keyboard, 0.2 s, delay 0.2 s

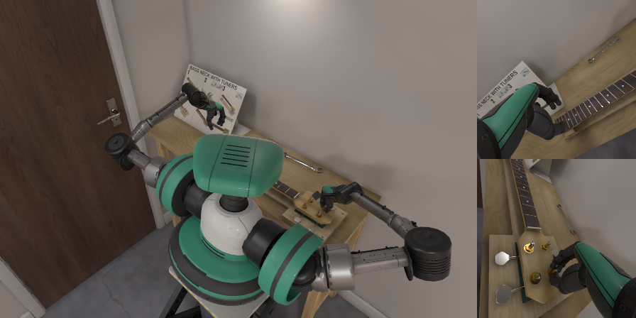R 337 968 832, 0 100 1, -7 -1 100, 10, tips 14 34 124, 23 60 126, 6 59 125, -10 42 56, -22 42 51. L -100 810 1165, -1 100 -1, -68 -1 -73, 33, tips 15 -23 124, 23 -71 125, 6 -71 125, -10 -40 66, -21 -39 60. Base. Camera 1890, 0 65 76, 100 0 0

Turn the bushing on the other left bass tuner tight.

R> f1 w1 e22 x10
